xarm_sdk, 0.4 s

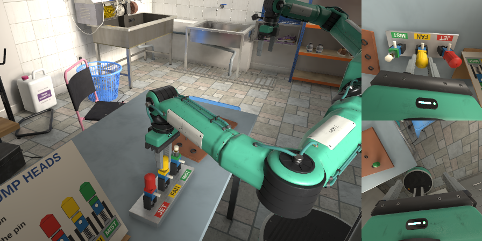R 549 -171 317, 0 0 -100, 0 -100 0, 110. L 474 600 131, 0 -1 -100, -15 99 -1, 30. Camera 30 1045 642, 56 -66 -50, -75 -66 3
right.set_servo_cartesian([548.8, -170.7, 317.3, 179.9, 0.1, 0.0])
right.set_gripper_position(850)
left.set_servo_cartesian([473.6, 599.9, 131.0, -179.5, -0.2, -171.3])
left.set_gripper_position(233)

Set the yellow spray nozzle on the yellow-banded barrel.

right.set_servo_cartesian([548.7, -170.8, 317.3, 180.0, 0.1, 0.0])
left.set_servo_cartesian([473.7, 600.2, 130.5, -179.4, -0.3, -171.3])
left.set_gripper_position(326)
